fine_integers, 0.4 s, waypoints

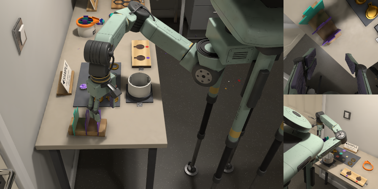R 656 146 144, 0 0 -100, -78 -63 0, 70. Base. Camera 645 861 886, -12 -72 -69, -99 15 2
65573,14578,14372,28320,-13535,-28,6975,0,0,0

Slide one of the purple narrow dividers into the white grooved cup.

67731,13726,14006,22417,-22018,-27,2824,-15,7,0
